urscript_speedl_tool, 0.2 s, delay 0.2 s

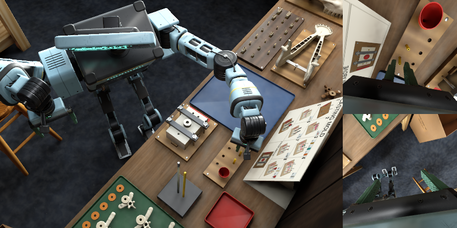R -412 921 510, 0 100 0, -89 0 -45, 110. L 272 1130 511, 0 100 1, -91 0 42, 22. Base. Camera 1201, -1 85 52, 100 1 0

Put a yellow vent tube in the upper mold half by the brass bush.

speedl(in_tool([0.000, 0.000, 0.000, 0.00, 0.00, 0.00]), a=5) # right
rq_move(0) # right
speedl(in_tool([0.000, 0.000, 0.019, 0.00, 0.02, 0.00]), a=5) # left
rq_move(204) # left
set_base([0.000, 0.000, 0.00])
